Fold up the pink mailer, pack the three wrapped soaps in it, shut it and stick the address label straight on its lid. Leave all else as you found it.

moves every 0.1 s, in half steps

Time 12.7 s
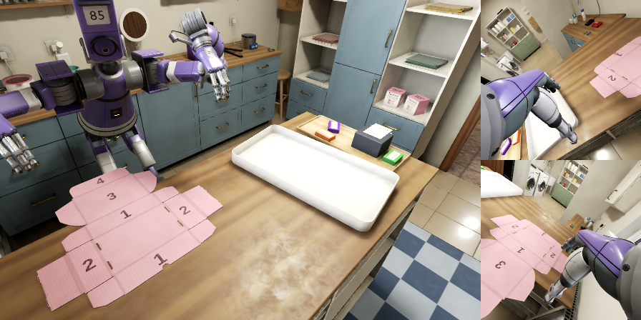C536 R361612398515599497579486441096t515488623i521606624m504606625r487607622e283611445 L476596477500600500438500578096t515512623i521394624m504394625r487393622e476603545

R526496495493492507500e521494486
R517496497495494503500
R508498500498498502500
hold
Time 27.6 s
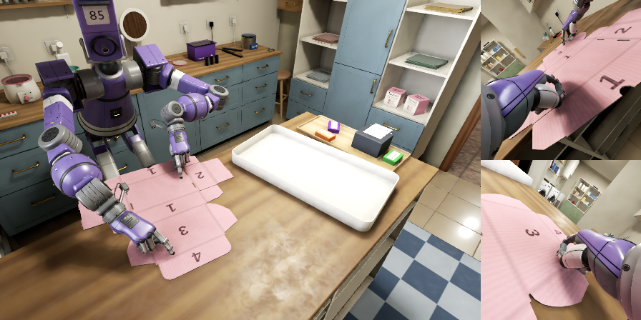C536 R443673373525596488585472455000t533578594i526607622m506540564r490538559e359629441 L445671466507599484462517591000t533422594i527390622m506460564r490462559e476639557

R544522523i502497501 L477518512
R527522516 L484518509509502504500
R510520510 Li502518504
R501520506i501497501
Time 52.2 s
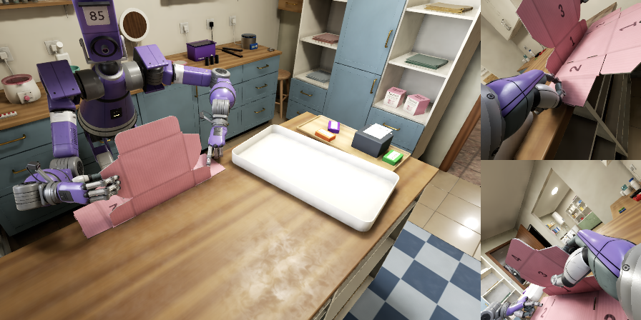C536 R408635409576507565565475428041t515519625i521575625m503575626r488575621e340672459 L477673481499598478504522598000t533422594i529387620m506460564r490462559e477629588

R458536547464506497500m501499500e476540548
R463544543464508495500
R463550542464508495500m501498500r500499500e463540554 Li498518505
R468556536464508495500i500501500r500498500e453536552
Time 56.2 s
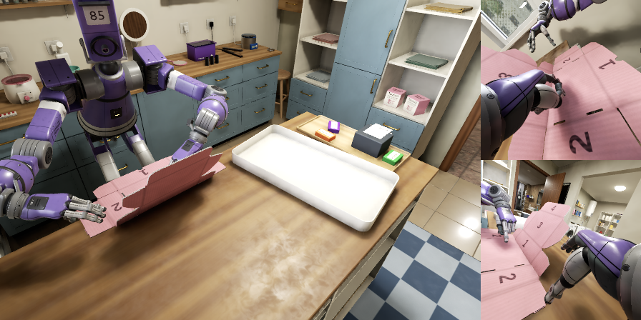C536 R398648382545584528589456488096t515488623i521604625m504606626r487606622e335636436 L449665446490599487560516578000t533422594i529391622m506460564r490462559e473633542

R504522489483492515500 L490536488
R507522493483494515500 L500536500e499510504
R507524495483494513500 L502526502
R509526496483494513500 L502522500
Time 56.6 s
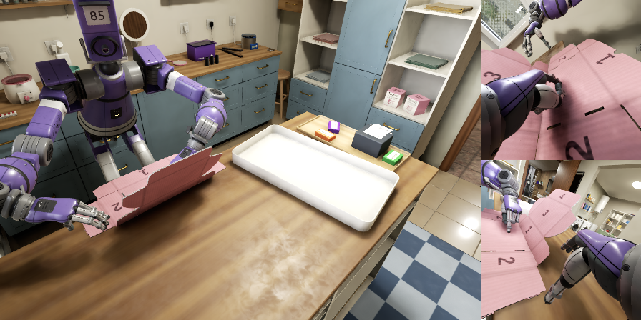C536 R398654380535592519594465498096t515488623i521604625m504606626r487606622e338633435 L448671444490598486562518577000t533422594i530389621m506460564r490462559e472635541

R513528498483494515500 L502526500502500500500i499501500
R518532504483494515500 L505524497
R519534506483494515500 L506520493i498505502
R521536506483494515500 L506516491i498505502
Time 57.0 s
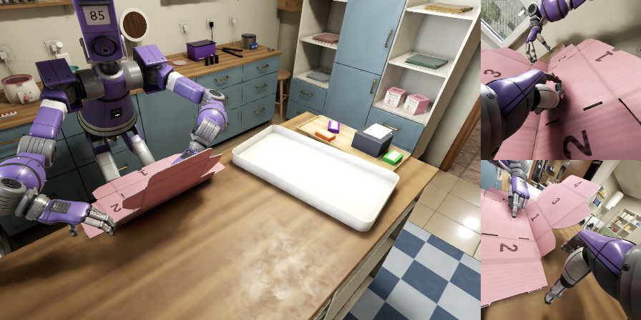C536 R401660380523597508597476507096t515488623i521604625m504606626r487606622e339635436 L449673444487598485562520576000t533422594i531384618m506460564r490462559e471636541

R523534509485494511500 L508516491
R515522505493496507500 Li496506503
L505514497i496508504
Li495509504
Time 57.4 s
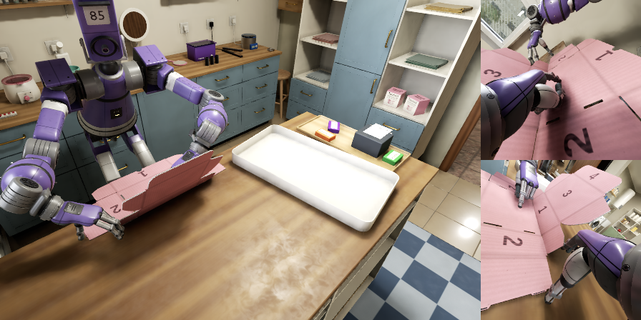C536 R404665381517598502598482511096t515488623i521604625m504606626r487606622e341638437 L449673443487598485562520576000t533422594i532383618m506460564r490462559e471636539

Ri500502499 Li494510505
Li494511505
Ri500503499 Li494512505
R501502496 Li494513505
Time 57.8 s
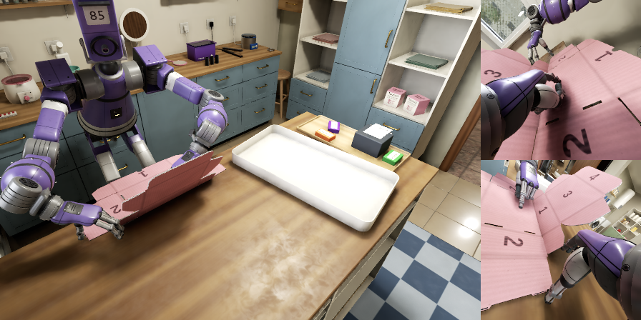C536 R404665381518598502598482511096t515488623i521603625m504606626r487606622e341638437 L449673442487598485562520576000t533422594i530384618m506460564r490462559e471636539

Ri501505498 Li495514506
Ri500501499 Li495515506
Li496516506
Ri500501500 Li496519506
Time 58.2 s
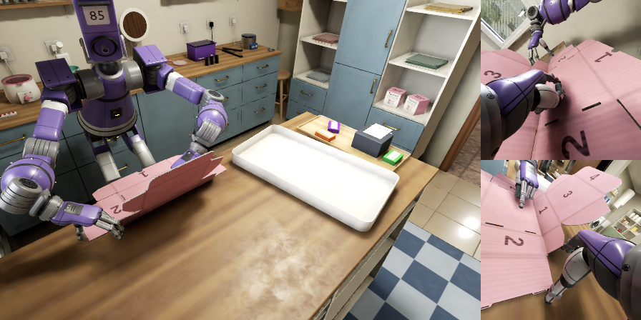C536 R404665380518598502598482511096t515488623i521603625m504606626r487606622e341637437 L449673442487598484562520576000t533422594i528385620m506460564r490462559e471636539

hold
Li497519506
R494500507500494500500 Li497519506
R484496519500486500500 Li497519505
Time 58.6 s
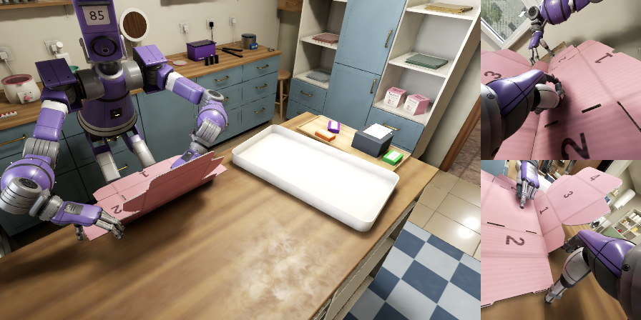C536 R404665381518598502598482513096t515488623i521606624m504606626r487606622e341638437 L449672442487598484562521576000t533422594i528387620m506460564r490462559e471636539

R478488528500478500500 Li498519505
R479482533500470500500 Li498519505
R491480537500466502500i501499501 Li498519505
R504480542500466502500
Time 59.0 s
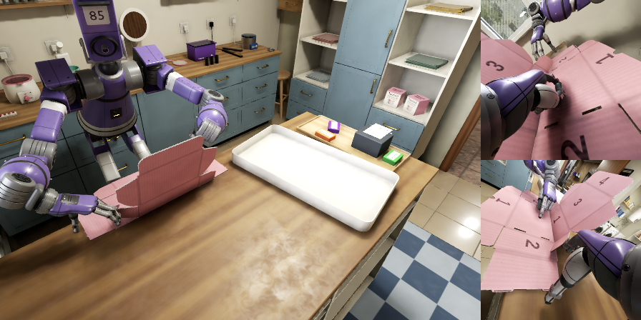C536 R399661388517598505593483532096t515488623i520606624m504606626r487606622e339638437 L449672442487598484562521576000t533422594i528389621m506460564r490462559e471636539

R518486544500466500500 Li498519505
R525492546502466500500i501500500
R532498545502470500500i501502499
R536502546502476500500 Li499518505
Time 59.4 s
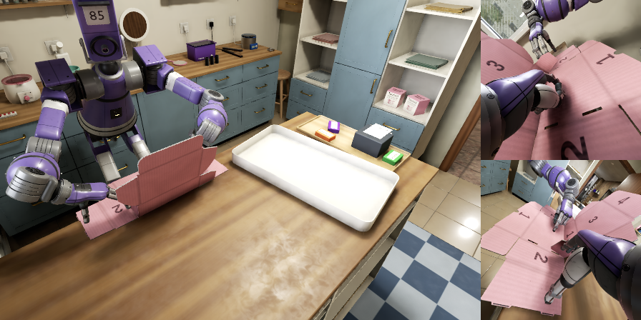C536 R404659398515598509583483554096t515488623i521602625m503605626r487606622e344636437 L449672442487598484561521576000t533422594i528390621m506460564r490462559e471636539

R540508537500484500500i500503499
R547514528
R538512514
Ri500501500
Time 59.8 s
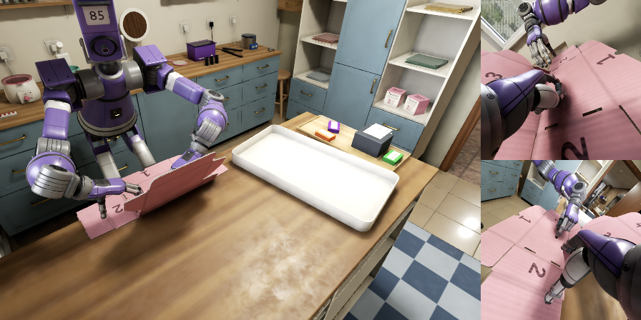C536 R412661405514598510579483559096t515488623i521604625m504606626r488605622e349638439 L449672442487598483561521576000t533422594i529391622m506460564r490462559e471636539

R485494505503506495500t500506502i500494501m500494500r500495499 L501522504
R452482515507516485500t500511502i500488501m500489500r500489500e424556503 Li498517504
R442482535508522481500t500511501i500487500m500489500r500489500e400576512
R455486560510524480500t500511500i500490500m500489500r500488500e404586530 Li499516504
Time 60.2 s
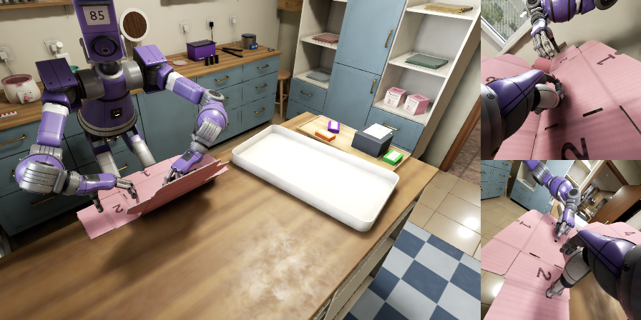C536 R405658409524596511582474551082t515497625i521593626m504596625r488596622e336648441 L449672442487598483561521576000t533422594i528392622m506460564r490462559e471636539

R475494574510522480500t500509500i500492500m500488500r500489500 Li499515503
R482496580510522480500t500509500i500496500m500495500r500496500 Li499514503
R484498580510522480500t500504500i500497500m500495500r500496500
R483498582510522480500t500502500 Li499515504
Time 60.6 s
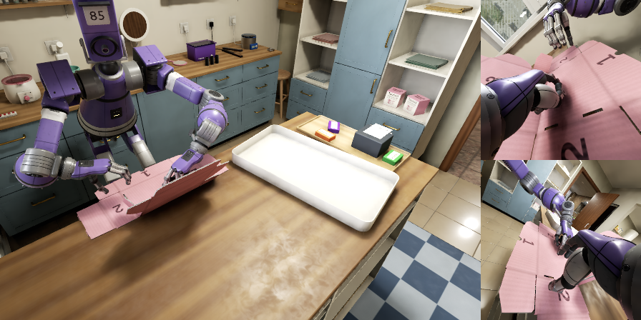C536 R401656426540591511584458534064t515508625i521585626m504587626r488587622e322665451 L449672442487598483561521576000t533422594i528392621m506460564r490462559e471636539

R483498582510522480500t500499500m500499500r500498500
R485498583510522480500t500505500i500497500m500498500
R486504579508520479500t500499500i500501500m500499500e468558587 Li499514504
R487514577508520481500t500504500i500498500m500498500e474558601
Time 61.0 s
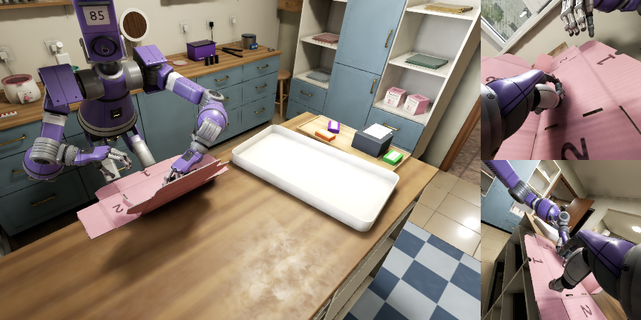C536 R398655444556583509581444517060t515510625i521584626m504584626r488585622e312678468 L449672442487598483561521576000t533422594i529391622m506460564r490462559e471636539

R491536555507514487500t500500499i500501500m500500499
R496562528504506493500 Li499513504
R512564492t500499500m500501500
R531548466
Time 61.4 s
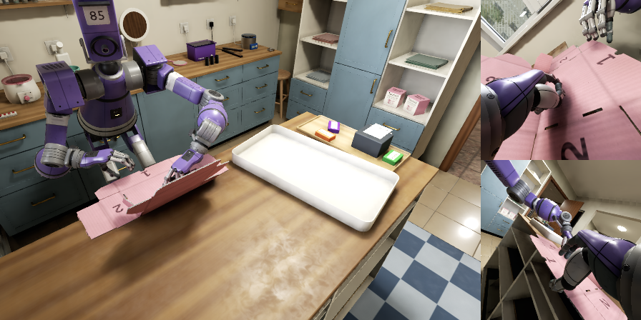C536 R398665451562578507578438510060t515510624i521584626m504584625r488585622e308685485 L449672442487598484561521576000t533422594i529391622m506460564r490462559e471636539

R534512462
R521472478
R511448486
R513444486t497505500e525484458 Li501513504
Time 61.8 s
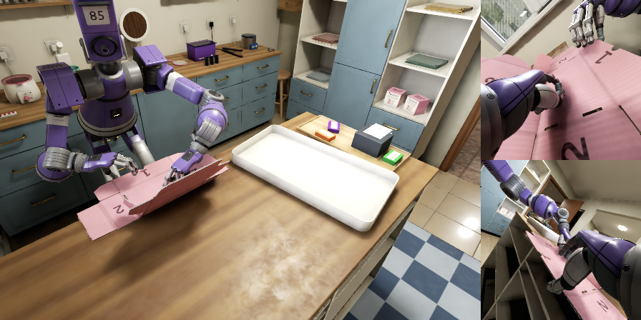C536 R403662445561579507578438510065t518504624i521584626m504585625r488585622e313683477 L450672442487598483561521576000t533422594i527391622m506460564r490462559e471636539

R518446481500500500500t496507500e531482455
R526450475t496508500 Li501512503
R531460466t496509500 Li501512503
R535470460t496510500 Li502512503
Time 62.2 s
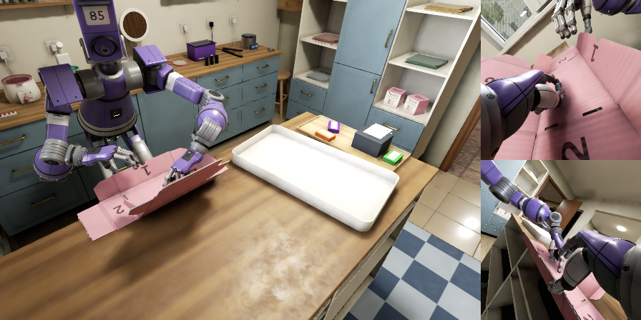C536 R407653440561579507578438509065t516505624i521584626m504585625r488585622e320679468 L450672442487598483561521577000t533422594i528391621m506460564r490462559e471636539

R539482457t496510500
R542496455t496510500
R542510455t495510499
R537520458
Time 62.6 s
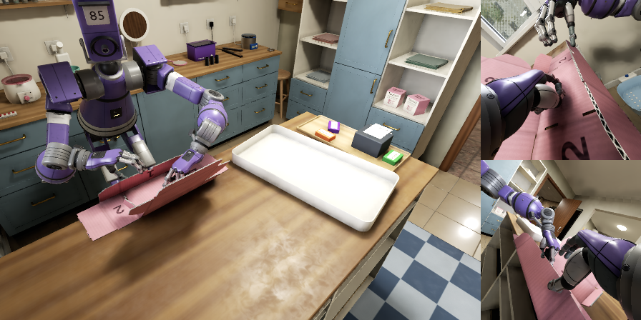C536 R415651432561579508578439509061t517508625i521584626m504585625r488585622e327675462 L450672442487598483561521577000t533422594i528390621m506460564r490462559e471636539

R529520469 Li502512504
R513512484
R506506493t494504500
Rt493503500
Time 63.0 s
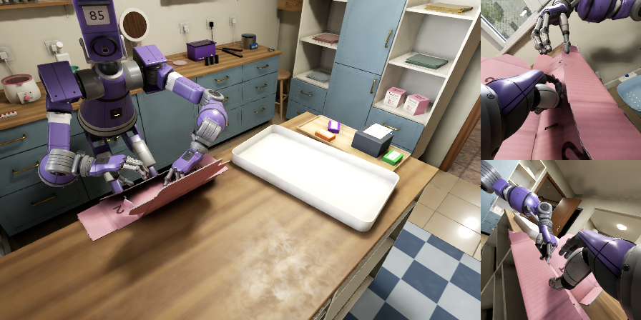C536 R418653428561579508578439509057t517513624i521584626m504585625r488585622e329674461 L450672442487598483561521577000t533422594i528390622m506460564r490462559e471636539

Rt493502500 Li503512503
Rt492501500
Ri500499500m500499500
R490488508498498502500t491495500i500505500m500505500r500505500
R464462525498496508500t490487500i500511500m500510500r500511500e484490489
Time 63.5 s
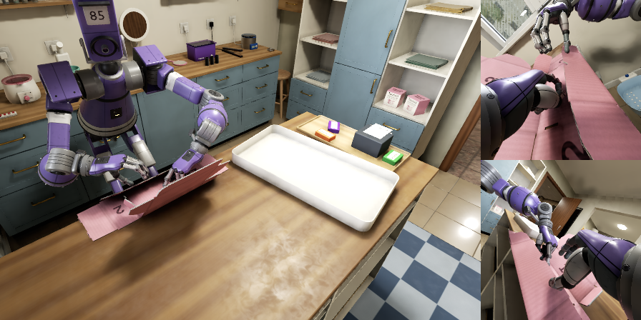C536 R417652429560580507579439510057t514513625i521585626m504585625r488586622e328674460 L450672442487598483560521577000t533422594i529390621m506460564r490462559e471636539

R435458528497492514500t493478499i500516500m500515500r500515500
R411476515496492522500t497474495i500516499m500517500r500517500
R400498502495492525500t500479493
R399512496494492527500t505493499 Li501513504
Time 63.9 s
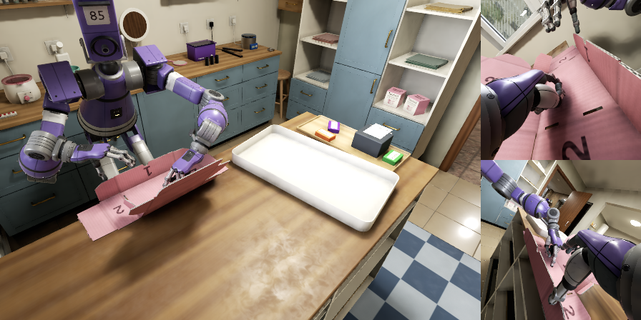C536 R400647433548587507586451515096t508486621i521604625m504604626r488605622e318669456 L450672442487598483560521577000t533422594i529390621m506460564r490462559e471636539

R398518492494490529500t506502502
R398520492494492529500t505506503e436476495
R402526492496492528500t503504502
R406536491497492526500e423472509
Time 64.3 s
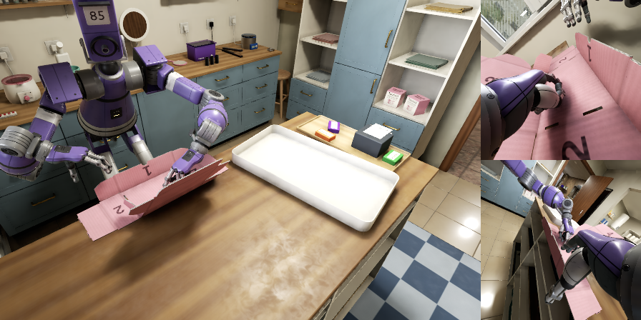C536 R378652431529595506593470522096t514488623i521603625m504606625r488607622e304664455 L450672442487598483560521577000t533422594i529390621m506460564r490462559e471636539

R431558490496494520500e427482520
R469584492498498512500
R504566482
R517522465500498502500
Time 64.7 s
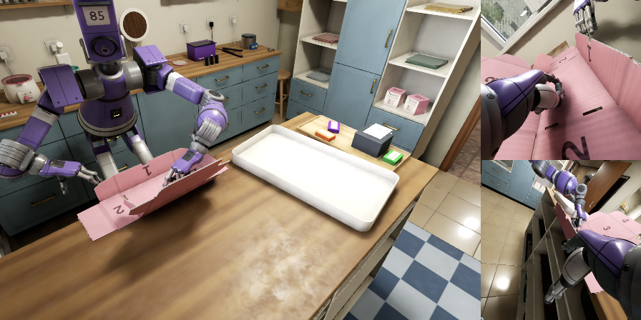C536 R369666429520598505595479524096t515488623i521603625m504606625r488607622e295664460 L450672442487598483560521577000t533422594i529390621m506460564r490462559e471636539

R527486457500496500500
R535478458500494500500
R542480466500494500500
R547482471500494500500r499500499
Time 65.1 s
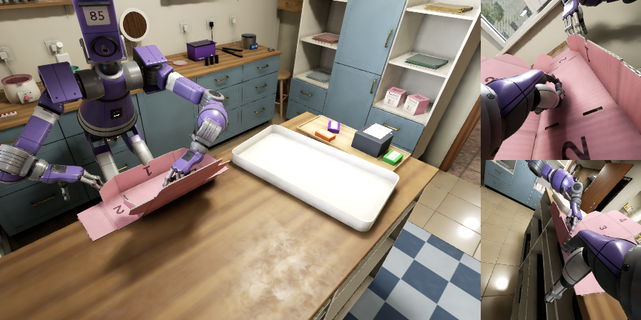C536 R376663420520598506594479528096t515488623i521603625m504606625r488606622e303660452 L450672442487598483560521577000t533422594i529390621m506460564r490462559e471636539

R549484477500492500500
R552486484498492500500r499501499
R556490495498492500500
R556496505500492500500
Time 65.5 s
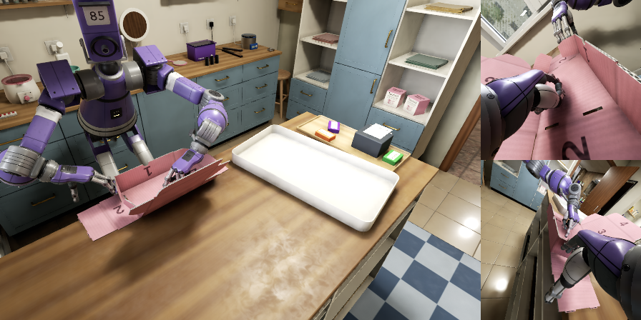C536 R387660417519598507592479534096t515488623i521603625m504605626r487606621e314656446 L450672442487598483561521577000t533422594i529390621m506460564r490462559e471636539

R551500520500490500500
R540506537500490498500i500504499
R526508532500492498500i500505498 Li501512504
R511506515500496500500i501505498
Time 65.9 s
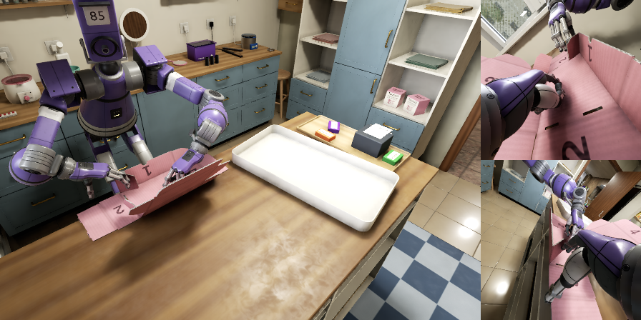C536 R396660423519598509589479540096t515488623i521604625m504606625r487606621e320658446 L450672442487598483561521577000t533422594i529390621m506460564r490462559e471636539

R502496492505506497500
R497486473512516490500
R494482460517522487500 L494512499
R494484458519526486500 L492498490
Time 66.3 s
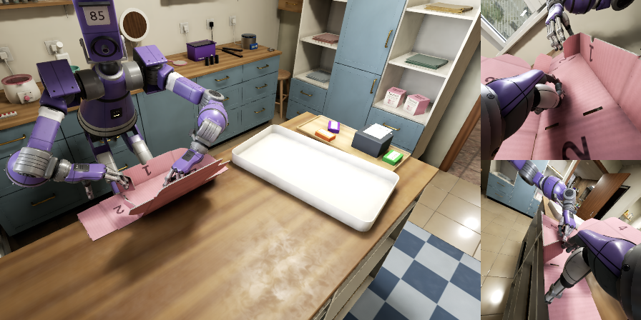C536 R396658419526596514591471530096t515488623i521607623m504606625r487606621e320658446 L450672442487598484561521577000t533422594i529392622m506460564r490462559e471636539

R492486460519526486500i500499501 L492486490
R490486459519524487500 L495476495i500510502
R490486459519524487500 L491464504507492495500i500506501
R489488461517524485500 L482456511514478493500i499494498
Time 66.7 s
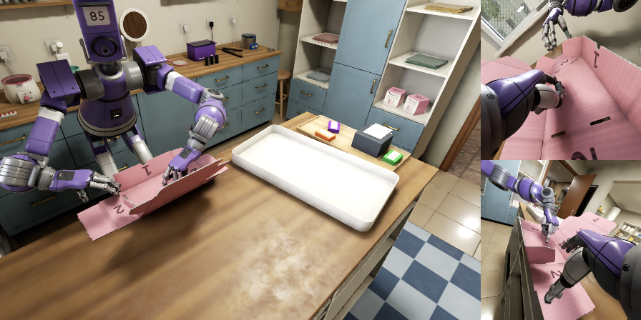C536 R394654410539590521591459508096t515488623i521606624m504606625r487606621e318658446 L448667441490599487560516578000t533422594i529404625m506460564r490462559e471633537

R488490461517526485500i500499500 L474454515518468493500i500487496
R486492460519526487500 L474456515518468493500i499489497
R486492458519524487500 L474456515518468493500i500493498e505448495
R488492459517524487500 L474456515518466493500
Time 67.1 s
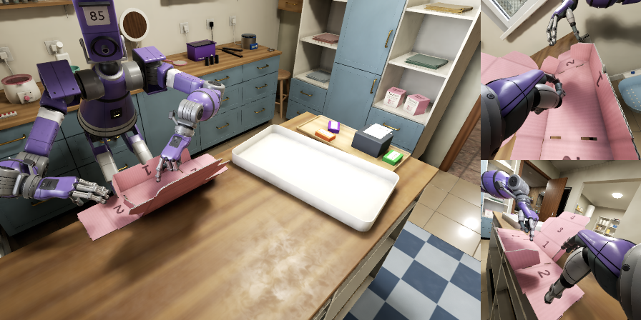C536 R392652401552582525585450484096t515488623i521605624m504606625r487606621e317660448 L443657444497600499540502592000t533422594i529392622m506460564r490462559e473623537

R488492461517524487500 L474456517518466493500
R487492463519524486500 L472458517518468493500
R489492471515520489500 L473456515518466493500
L474458515518466493500
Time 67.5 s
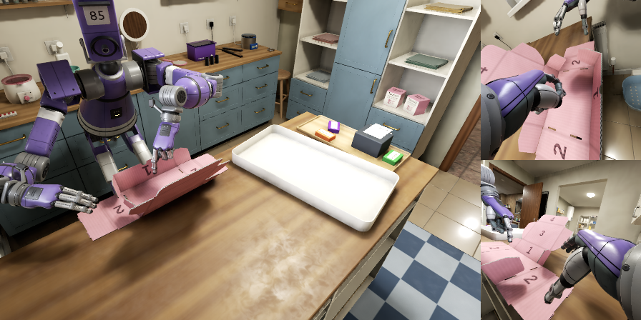C536 R390650394564573525576446464096t515488623i521605624m504606625r487606621e316661449 L438647448501599511515489598000t533422594i529390622m506460564r490462559e471612533

R500500498 L482468511513476496500
hold
L498498500502498500500
hold
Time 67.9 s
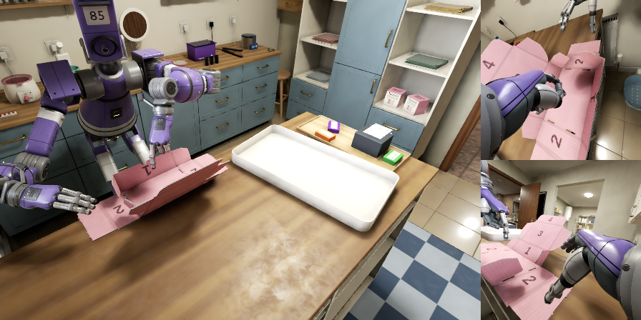C536 R390650393564573524575446463096t515488623i521605624m504606625r487606621e316661449 L435643450501598517504483598000t533422594i529390622m506460564r490462559e470608530

L500500500
hold
hold
R500500502
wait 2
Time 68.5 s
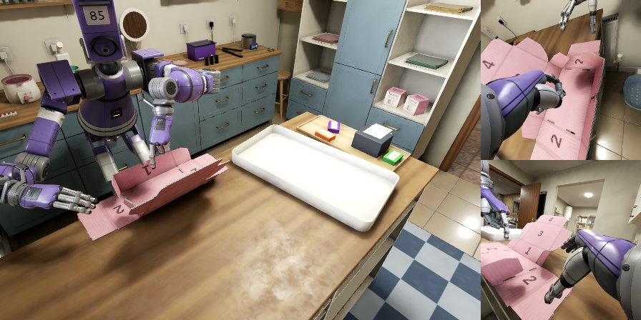C536 R390649394564573524576446463096t515488623i521605624m504606625r487606621e316661449 L435643450501598517504483598000t533422594i529390622m506460564r490462559e470608530

hold
Lt500502503i499500500m500500501
Lt498517517i497501501m500503512r500502506
Lt493542530i495502502m499487544r499500531
Lt487570528i494505503m499453558r498475556
Lt487566515i495503502m499441546r497438555
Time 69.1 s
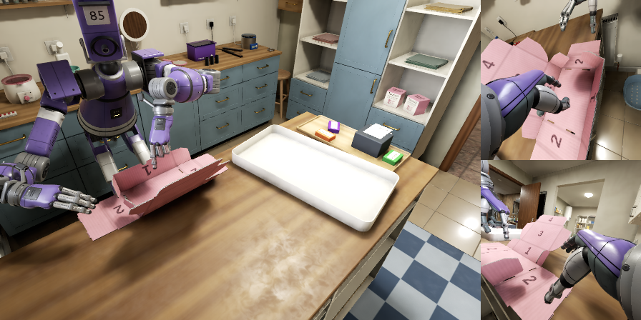C536 R390650394564573524576446463096t515488623i521605624m504606625r487606621e316661449 L435643450501598517504483598024t527460624i524392623m505450607r490463591e470608530

Lt488549500m499452519r498438532
Lt493527495m500477502
Lm500485499r500483498
Lr500489498
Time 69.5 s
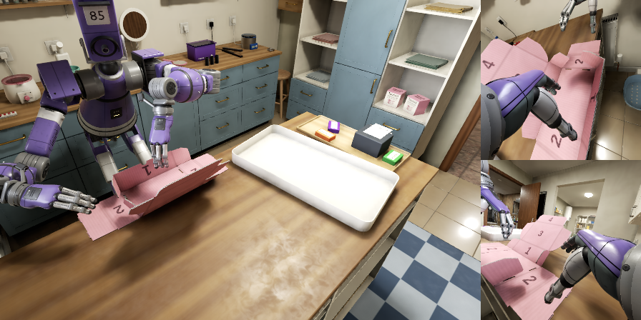C536 R390650394564573524576446463096t515488623i521605624m504606625r487606621e316661449 L435643450501598517504483598096t516510624i521396625m504400626r488401623e470608530

hold
hold
hold
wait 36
R487504495506510493500 L493506503504488501500
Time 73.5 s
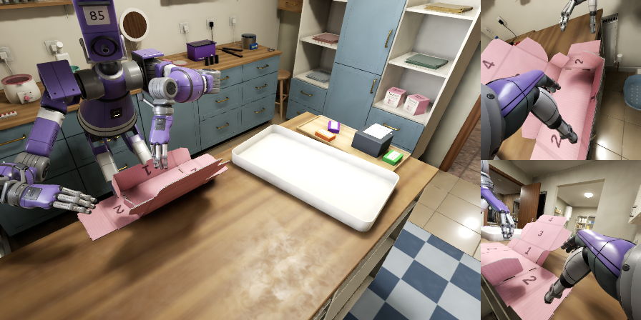C536 R390650394564573524576446463096t515488623i521605624m504606625r487606621e316661449 L435643450501598517504483598096t515512623i521396625m504394625r488393622e470608530

R471510490509520484500 L489510506510474502500
R466514489512524480500 L485512505512468502500
R464514489512526480500 L485512505510468502500e487488481
R466512489512524482500 L487514505510470502500e489490484
